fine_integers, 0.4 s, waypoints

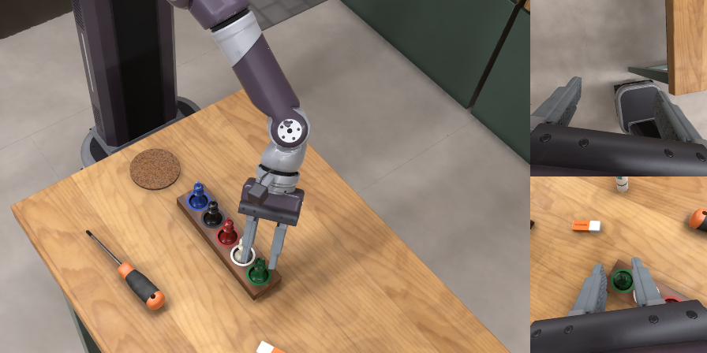R 683 -218 91, 40 -48 -78, -78 -63 -1, 35. L 401 277 224, 25 -18 -95, -30 -95 11, 94. Camera 1082 -602 1084, -43 40 -81, 60 79 7
68319,-21849,9098,24646,-11792,8655,3522,40062,27723,22423,29334,-4283,4138,9400

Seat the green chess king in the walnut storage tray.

66676,-19874,13540,24648,-11791,8668,3522,40077,27720,22423,29330,-4280,4139,9400
